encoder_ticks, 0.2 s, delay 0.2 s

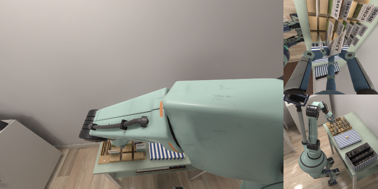R joints -55 4 117 -38 60 99, 298 250 157, 31 -25 -92, 86 -34 39, 3, tips 0 -13 146, 7 5 145, -6 5 146. Torso joints 189. Base. Camera 62 203 622, 77 -6 -64, -8 -100 0
1423,2099,3376,1616,2734,3174,3,0,-13,146,7,5,145,-6,5,146,189,0,0,2048

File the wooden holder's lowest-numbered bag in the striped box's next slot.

1547,2013,3442,1736,2548,2947,0,0,-4,142,-2,-1,139,1,-1,141,189,0,0,2048
